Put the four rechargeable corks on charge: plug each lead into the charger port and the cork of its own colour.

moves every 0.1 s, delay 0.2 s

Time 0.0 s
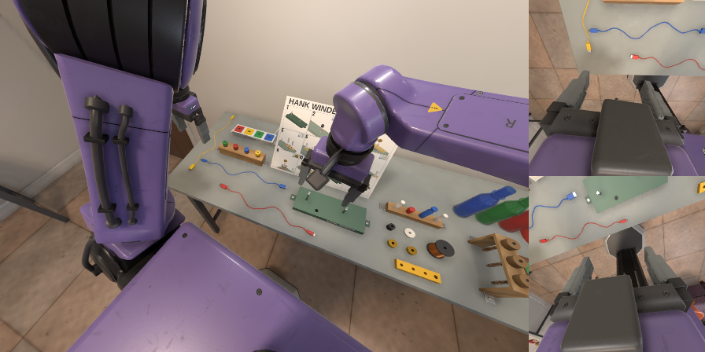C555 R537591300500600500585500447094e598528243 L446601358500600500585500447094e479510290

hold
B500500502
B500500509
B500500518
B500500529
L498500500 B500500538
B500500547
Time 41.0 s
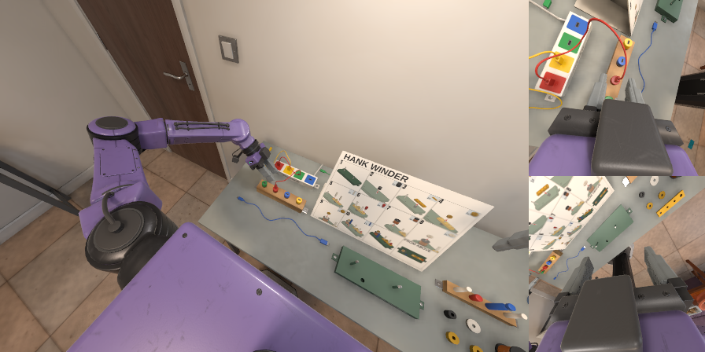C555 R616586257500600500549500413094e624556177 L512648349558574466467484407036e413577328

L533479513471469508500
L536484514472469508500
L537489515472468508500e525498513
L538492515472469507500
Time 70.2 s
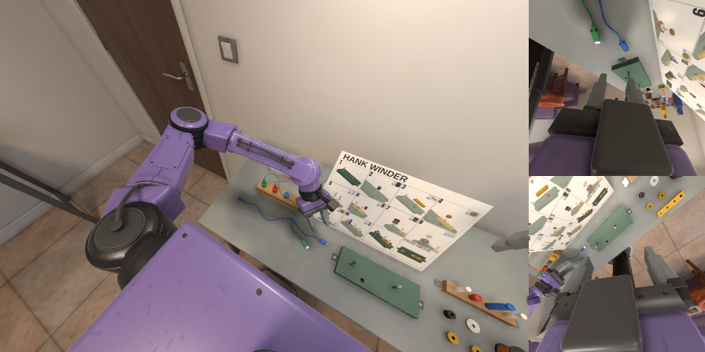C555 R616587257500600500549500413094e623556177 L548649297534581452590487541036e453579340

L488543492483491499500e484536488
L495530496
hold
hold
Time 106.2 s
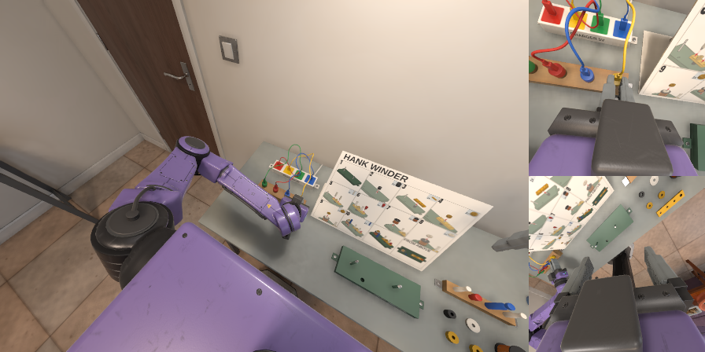C555 R617586257500600500549500413094e624556178 L538662330536569563587500450011e449600336

L500505500
L500501500
L500500500
L500500500498500501525
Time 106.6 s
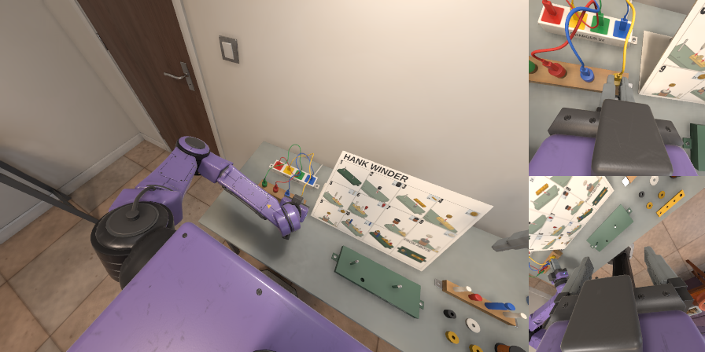C555 R617586257500600500549500413094e624556178 L538662330536569563587500450011e449600336

hold
hold
hold
L499498499
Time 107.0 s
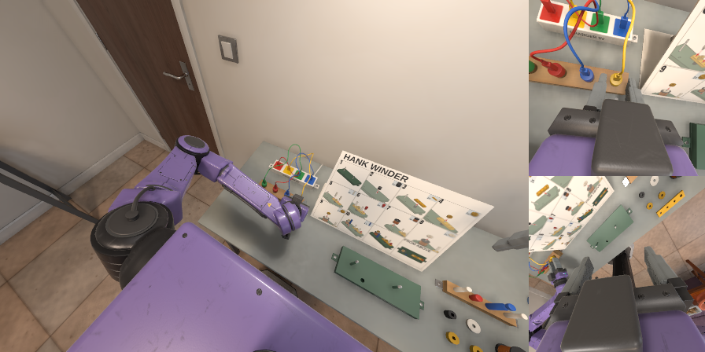C555 R616586257500600500549500413094e624556177 L537662329535571561587500450036e448599335

L496491492e496502499
L493480484
L494463475
L498449470
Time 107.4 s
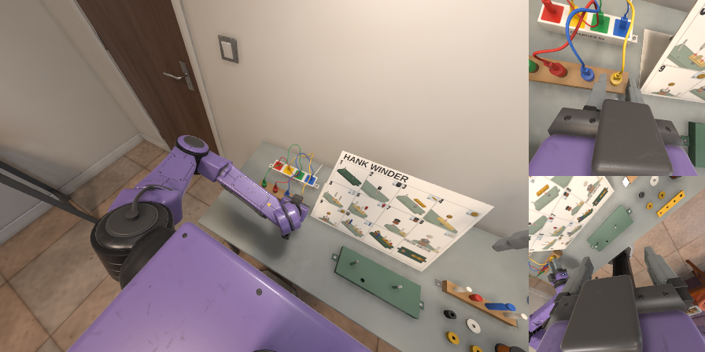C555 R616586257500600500549500413094e624556177 L537661328535571561587500450036e448599335

L506440466
L513438464e535499501
L519439460
L522443459
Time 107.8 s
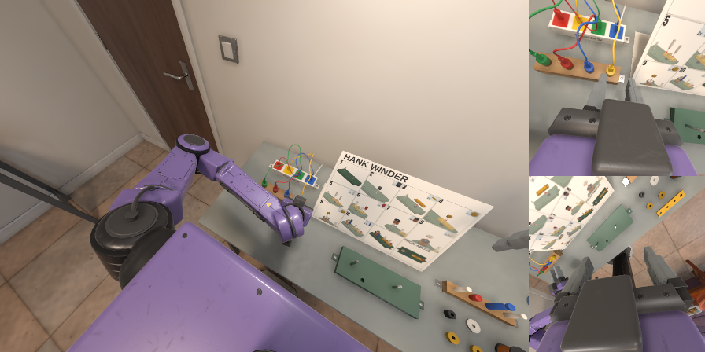C555 R617586257500600500549500413094e624556177 L537646319535571561587500450036e450598336

L521453462e558481498
L517464470e550469499
L510479481e533471500
hold
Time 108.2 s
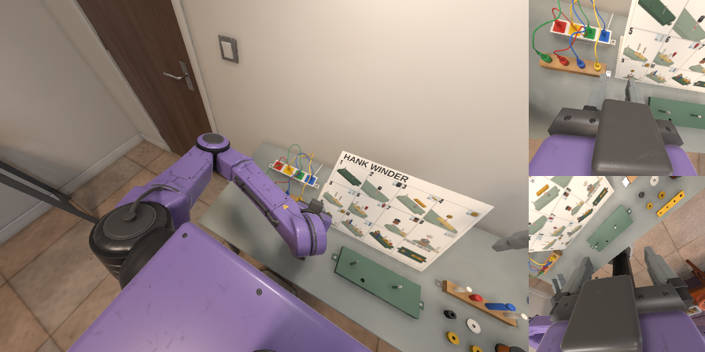C555 R616586257500600500549500413094e624556177 L543628307535571561587500450036e465597335

hold
hold
hold
hold
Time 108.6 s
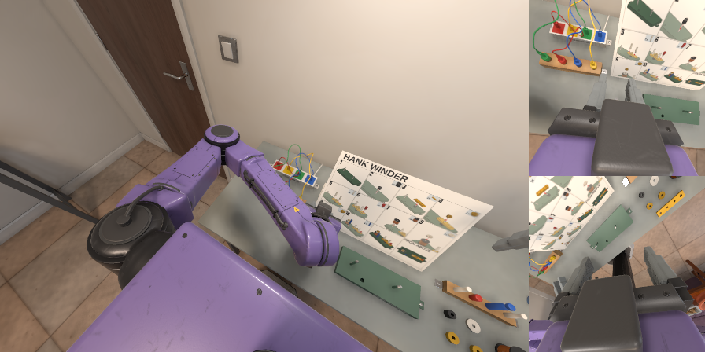C555 R616586257500600500549500413094e624556177 L545625303535571561587500450036e473589336

hold
hold
hold
hold
L500499500
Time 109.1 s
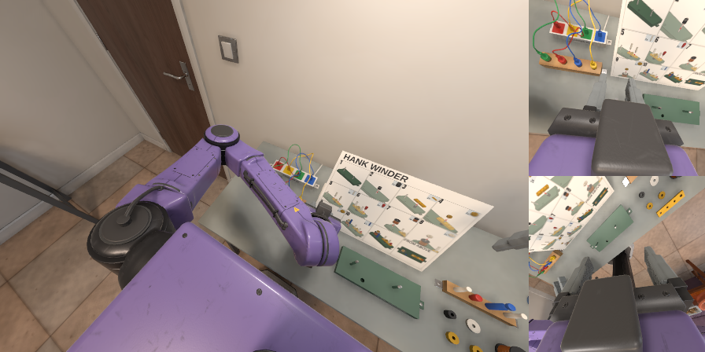C555 R616586257500600500549500413094e624556177 L545625303535571561587500450036e473589336

hold
hold
L500500500
hold
hold
